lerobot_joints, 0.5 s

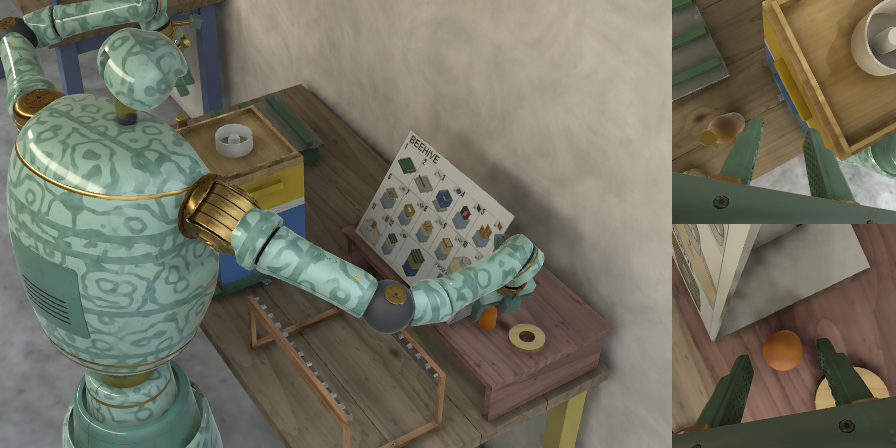R joints 40 65 -24 64 117 -98 -45, 485 -558 168, 18 29 -94, 85 -52 0, 58. L joints 103 66 -78 116 132 -100 21, 471 256 382, 17 -30 -94, -87 -50 0, 37. Torso joints 272. Base. Camera -912 -1278 1664, 60 48 -64, 62 -78 0
{"right_j1.pos": 39.7, "right_j2.pos": 65.3, "right_j3.pos": -23.8, "right_j4.pos": 63.6, "right_j5.pos": 116.9, "right_j6.pos": -98.4, "right_j7.pos": -44.7, "right_grip.pos": 53, "left_j1.pos": 103.0, "left_j2.pos": 66.2, "left_j3.pos": -77.7, "left_j4.pos": 115.8, "left_j5.pos": 131.8, "left_j6.pos": -99.9, "left_j7.pos": 21.3, "left_grip.pos": 34, "t1.pos": 272.4, "forward.pos": 0.0, "left.pos": 0.0, "turn_left.pos": 0.0}

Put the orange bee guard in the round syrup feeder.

{"right_j1.pos": 39.2, "right_j2.pos": 63.1, "right_j3.pos": -24.2, "right_j4.pos": 62.4, "right_j5.pos": 114.3, "right_j6.pos": -96.1, "right_j7.pos": -46.2, "right_grip.pos": 53, "left_j1.pos": 103.0, "left_j2.pos": 66.3, "left_j3.pos": -77.7, "left_j4.pos": 115.9, "left_j5.pos": 131.8, "left_j6.pos": -99.9, "left_j7.pos": 21.3, "left_grip.pos": 34, "t1.pos": 272.4, "forward.pos": 0.1, "left.pos": -0.1, "turn_left.pos": 0.0}
